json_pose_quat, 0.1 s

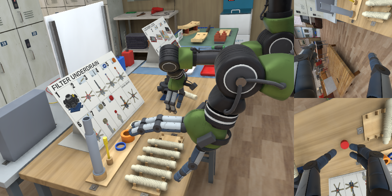R 383 -250 86, 10 4 -99, 37 92 7, 31, tips 0 -25 145, 12 24 146, -12 24 146. L 355 224 246, 83 1 -56, -56 0 -83, 126, tips 0 75 145, 12 -74 147, -12 -74 147. Base. Camera 257 630 590, 24 -86 -45, -97 -22 -10
{"right": {"position": [0.383, -0.250, 0.086], "rotation": [0.044, 0.192, 0.980, 0.029], "gripper": 0.031, "thumb": [0.000, -0.025, 0.145], "index": [0.012, 0.024, 0.146], "middle": [-0.012, 0.024, 0.146]}, "left": {"position": [0.355, 0.224, 0.246], "rotation": [0.334, -0.626, 0.623, -0.330], "gripper": 0.126, "thumb": [0.000, 0.075, 0.145], "index": [0.012, -0.074, 0.147], "middle": [-0.012, -0.074, 0.147]}, "base": [0.000, 0.000, 0.000]}

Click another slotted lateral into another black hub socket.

{"right": {"position": [0.393, -0.161, 0.077], "rotation": [0.048, 0.116, 0.990, 0.058]}}
